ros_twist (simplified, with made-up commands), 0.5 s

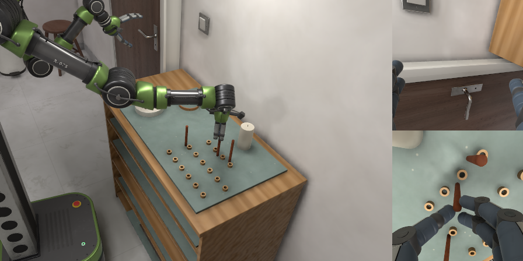R 744 -320 982, 0 0 -100, -49 -87 0, 3, tips 0 -11 146, 12 11 147, -12 7 147. L 576 326 1161, 91 19 -38, -37 -8 -93, 126, tips 0 75 145, 12 -74 147, -12 -74 147. Base. Camera 229 -1209 1825, 33 70 -63, 92 -37 6

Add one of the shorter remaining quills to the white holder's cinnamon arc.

right_twist: {linear: {x: -0.023, y: 0.056, z: 0.059}, angular: {x: 0.00, y: 0.00, z: 0.05}}
right_gripper: {position: 0.001}
right_thumb: {thumb_x: 0.000, thumb_y: 0.000, thumb_z: 0.000}
right_index: {index_x: 0.000, index_y: 0.000, index_z: 0.000}
right_middle: {middle_x: 0.000, middle_y: 0.000, middle_z: 0.000}
left_twist: {linear: {x: 0.000, y: 0.000, z: 0.000}, angular: {x: 0.00, y: 0.00, z: 0.00}}
left_gripper: {position: 0.126}
left_thumb: {thumb_x: 0.000, thumb_y: 0.000, thumb_z: 0.000}
left_index: {index_x: 0.000, index_y: 0.000, index_z: 0.000}
left_middle: {middle_x: 0.000, middle_y: 0.000, middle_z: 0.000}
cmd_vel: {linear: {x: 0.000, y: 0.000}, angular: {z: 0.000}}
